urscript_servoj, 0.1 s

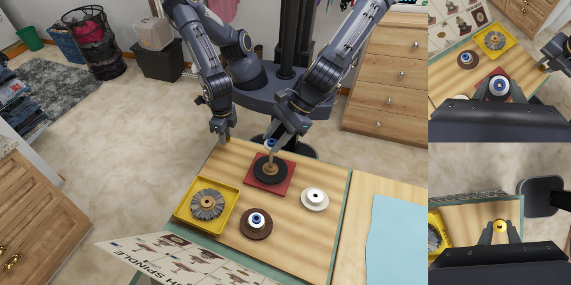R joints -1 40 27 99 -41 61 -41, 458 -81 70, 0 0 -100, -100 0 0, 29. L joints -13 19 -4 105 7 32 135, 515 103 177, 40 -41 -82, -71 -70 0, 45. Torso joints 511. Base. Camera 1016 240 752, -56 -38 -74, -44 89 -12
servoj([-0.0127, 0.6993, 0.4668, 1.7227, -0.7201, 1.0603, -0.7120]) # right
rq_move(188) # right
servoj([-0.2250, 0.3294, -0.0718, 1.8331, 0.1164, 0.5537, 2.3514]) # left
rq_move(151) # left
set_torso([0.511])
set_base([0.000, 0.000, 0.0000])

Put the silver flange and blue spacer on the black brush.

rq_move(253) # right
servoj([-0.2167, 0.3408, -0.0685, 1.8419, 0.1231, 0.5345, 2.3405]) # left
rq_move(176) # left
set_base([0.000, 0.000, -0.0004])
